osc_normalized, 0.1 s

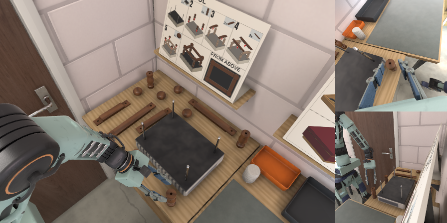R 443 -85 148, 34 -51 -79, -84 -54 -1, 49. Base. Camera 274 -297 924, 42 46 -79, 73 -68 -1

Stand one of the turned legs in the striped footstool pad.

[0.009, -0.001, -0.022, -0.006, 0.001, 0.017, 0.29, 0.000, 0.000, 0.000]
